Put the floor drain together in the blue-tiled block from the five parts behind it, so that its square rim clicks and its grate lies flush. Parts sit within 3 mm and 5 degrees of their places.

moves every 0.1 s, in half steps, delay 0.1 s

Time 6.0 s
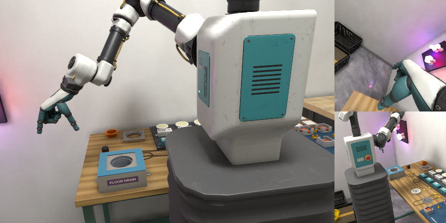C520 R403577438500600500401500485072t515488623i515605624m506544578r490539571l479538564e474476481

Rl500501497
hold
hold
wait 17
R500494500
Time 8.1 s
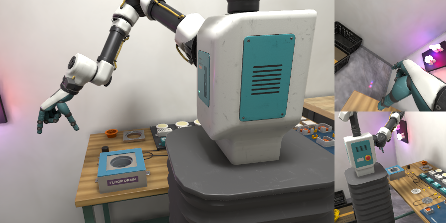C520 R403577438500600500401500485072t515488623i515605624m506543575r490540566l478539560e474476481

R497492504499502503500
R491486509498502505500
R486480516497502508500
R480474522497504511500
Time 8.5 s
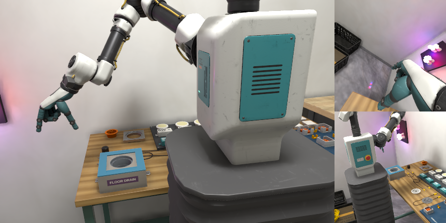C520 R402576439498600499401498486072t515488623i515605624m506543575r490540566l478539560e475476482

R476470528496506514500
R476466535497506515500
R472462542498506517500
R472460549497508520500
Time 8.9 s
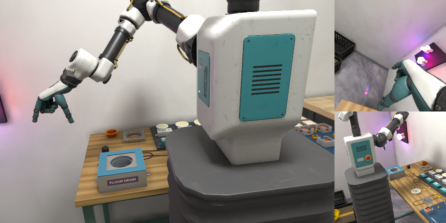C520 R396569447488599497401487490072t515488623i515605624m506543575r490540566l478539560e482480489

R471456556496510522500
R472456562494512523500
R472456567494512523500
R475460572494514523500
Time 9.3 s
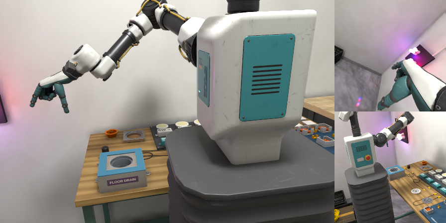C520 R390562457474597495403474497072t515488623i515605624m506543575r490540566l478539560e488486496

R478462577494514523500
R481468580494516523500
R486474580494518523500
R490482580494520523500
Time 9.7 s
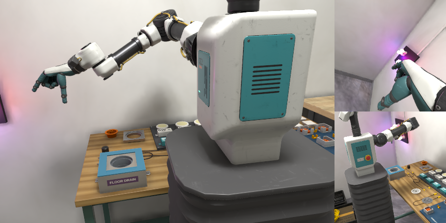C520 R385556473459591495409460508072t515488623i515605624m506543575r490540566l478539560e497499504

R493488581493520522500
R495498577492520520500
R497508572492520520500
R500518564493520517500e523614492
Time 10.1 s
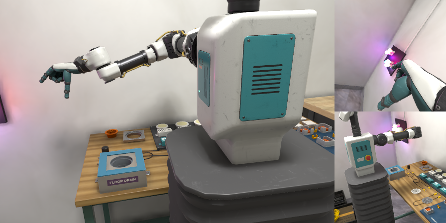C520 R383554488446584496417448522072t515488623i515605624m506543575r490540566l478539560e505517508

R498528556492520515500e519616481
R497534547490518512500e511612474
R496544536489518510500e504608464
R494544523490516507500
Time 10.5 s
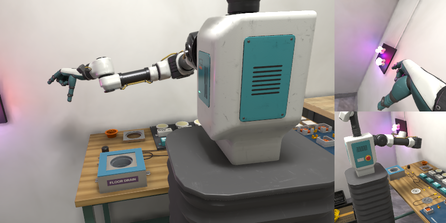C520 R382560500438579499426443535072t515488623i515605624m506543575r490540566l478539560e509539505

R493554513490516507500
R489554501489514506500
R488554490490512503500
R485552481489510501500
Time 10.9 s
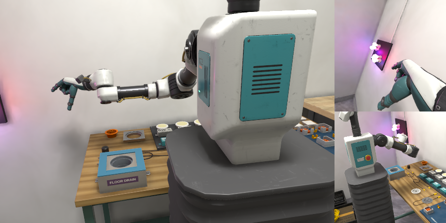C520 R380570502435576500433443546072t515488623i515605624m506543575r490540566l478539560e508558496

R484550474491508500500
R483548468491508500500
R483544464491506500500
R484540461493504499500
